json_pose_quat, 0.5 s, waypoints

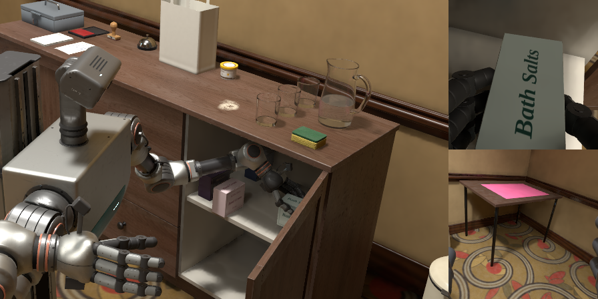R 391 -473 609, 94 33 -9, 34 -91 25, 126, tips 0 -75 145, 23 74 147, 0 74 147, -23 74 147. L 569 624 100, 75 -22 -62, -28 -96 0, 55, tips 0 38 145, 23 -33 147, 0 -34 147, -23 -36 146. Base. Camera 640 -1293 1240, -15 88 -45, 98 20 7
{"right": {"position": [0.391, -0.473, 0.609], "rotation": [0.028, -0.706, -0.212, -0.675], "gripper": 0.126, "thumb": [0.000, -0.075, 0.145], "index": [0.023, 0.074, 0.147], "middle": [0.000, 0.074, 0.147], "ring": [-0.023, 0.074, 0.147]}, "left": {"position": [0.569, 0.624, 0.100], "rotation": [0.062, 0.891, -0.129, 0.431], "gripper": 0.055, "thumb": [0.000, 0.038, 0.145], "index": [0.023, -0.033, 0.147], "middle": [0.000, -0.034, 0.147], "ring": [-0.023, -0.036, 0.146]}, "base": [0.000, 0.000, 0.000]}

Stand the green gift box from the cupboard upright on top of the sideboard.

{"right": {"position": [0.390, -0.473, 0.609]}, "left": {"position": [0.428, 0.544, 0.142], "rotation": [0.019, 0.898, -0.044, 0.437], "gripper": 0.040, "thumb": [0.000, 0.025, 0.143], "index": [0.023, -0.025, 0.146], "middle": [0.000, -0.026, 0.145], "ring": [-0.023, -0.031, 0.146]}}
